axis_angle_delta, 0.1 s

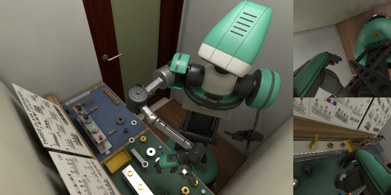R 474 -141 984, -1 0 -100, 21 -98 0, 39, tips 15 20 124, 24 74 126, 6 73 125, -10 40 66, -22 40 59. L 20 206 747, -38 -75 -54, 29 -65 70, 96, tips 15 12 123, 21 -106 124, 4 -106 125, -13 -107 122, -28 -104 102. Base. Camera 784 -128 1846, -62 -21 -76, -32 95 0

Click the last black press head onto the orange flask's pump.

right position: 1.4 0.9 -1.0; rotation: 0.00 0.00 -1.00 8.2; gripper: 3.9; thumb: 0.0 -0.1 0.0; index: 0.0 0.0 0.0; middle: 0.0 0.0 0.0; little: 0.0 0.0 0.0
left position: 0.0 0.0 0.0
base: 0.0 0.0 0.0
